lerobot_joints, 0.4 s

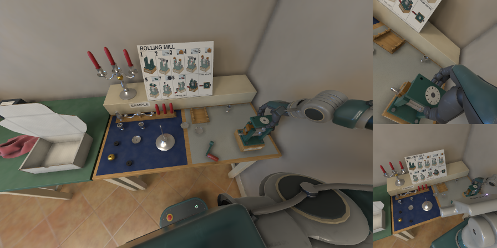R joints 55 120 -78 124 73 -31 32, 331 -474 211, -1 1 -100, 98 -21 -1, 51, tips 15 15 124, 24 80 125, 6 81 125, -10 43 56, -22 41 51. Torso joints 733. Camera 120 -29 664, 55 -18 -82, -31 -95 0
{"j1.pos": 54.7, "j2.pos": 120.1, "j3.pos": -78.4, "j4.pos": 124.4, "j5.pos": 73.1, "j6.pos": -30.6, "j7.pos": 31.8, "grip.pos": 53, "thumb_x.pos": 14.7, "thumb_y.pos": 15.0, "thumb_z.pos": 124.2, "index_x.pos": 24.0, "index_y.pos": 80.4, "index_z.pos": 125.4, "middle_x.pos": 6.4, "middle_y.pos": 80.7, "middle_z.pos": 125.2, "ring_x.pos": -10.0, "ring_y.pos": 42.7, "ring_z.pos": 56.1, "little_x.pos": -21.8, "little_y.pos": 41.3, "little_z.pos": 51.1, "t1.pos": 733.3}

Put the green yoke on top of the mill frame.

{"j1.pos": 54.8, "j2.pos": 119.3, "j3.pos": -79.9, "j4.pos": 124.2, "j5.pos": 70.4, "j6.pos": -29.7, "j7.pos": 33.7, "grip.pos": 37, "thumb_x.pos": 16.0, "thumb_y.pos": 38.3, "thumb_z.pos": 119.4, "index_x.pos": 22.4, "index_y.pos": 68.5, "index_z.pos": 123.3, "middle_x.pos": 5.5, "middle_y.pos": 68.6, "middle_z.pos": 122.2, "ring_x.pos": -10.1, "ring_y.pos": 43.0, "ring_z.pos": 56.0, "little_x.pos": -21.4, "little_y.pos": 41.3, "little_z.pos": 51.0, "t1.pos": 733.4}
